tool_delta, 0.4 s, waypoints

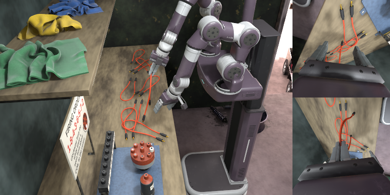R -12 719 1228, -45 89 -2, 89 45 -5, 6. L 37 848 1067, -40 89 22, -81 -23 -54, 80. Base. Camera 1831, -3 58 81, 100 6 0

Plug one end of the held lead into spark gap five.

R499506511501500500494 L491481520515481484500 B500500500
